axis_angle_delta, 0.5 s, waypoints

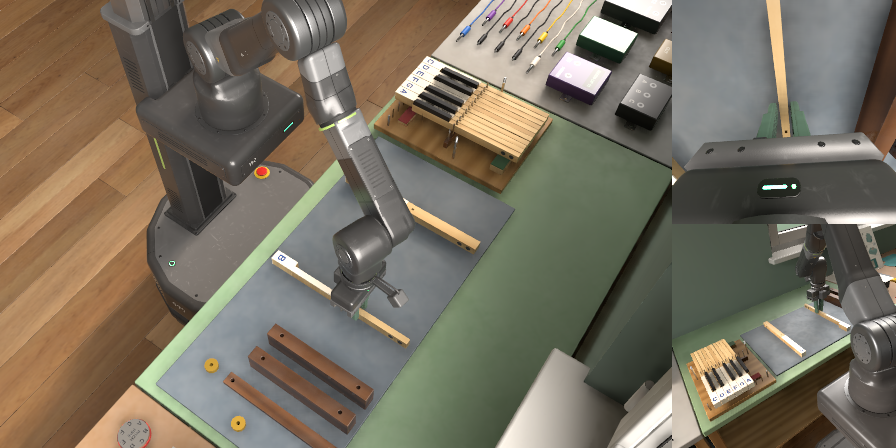R 571 -236 34, 0 0 -100, 1 -100 0, 18. Base. Camera 918 -766 1258, -33 45 -83, 81 59 -1

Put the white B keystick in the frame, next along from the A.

position: -0.1 0.0 -0.1; gripper: 0.0
base: 0.0 0.0 0.0
